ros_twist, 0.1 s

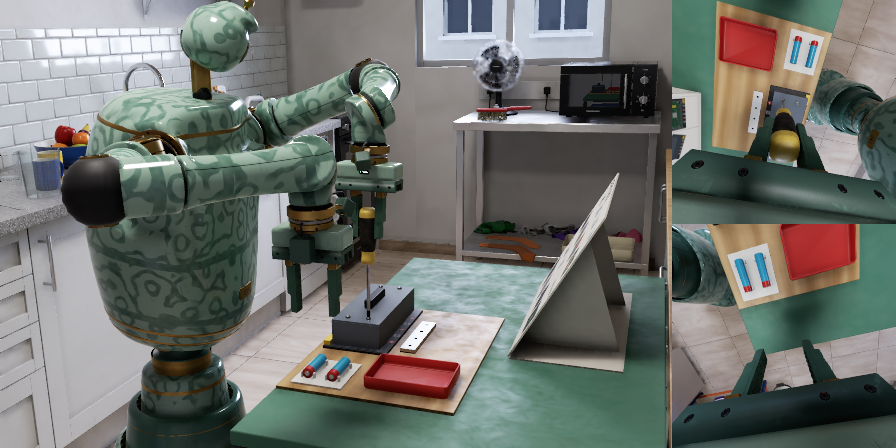R 417 -338 177, 0 1 -100, 99 -11 0, 50. L 434 -82 227, -2 -7 -100, -99 11 2, 29. Base. Camera 768 -1375 568, -28 93 -24, 96 28 -3

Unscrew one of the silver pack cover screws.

right_twist: {linear: {x: 0.000, y: 0.000, z: 0.000}, angular: {x: 0.00, y: 0.00, z: 0.00}}
right_gripper: {position: 0.050}
left_twist: {linear: {x: -0.001, y: 0.000, z: 0.000}, angular: {x: 0.02, y: 0.07, z: 2.23}}
left_gripper: {position: 0.019}
cmd_vel: {linear: {x: 0.000, y: 0.000}, angular: {z: 0.00}}
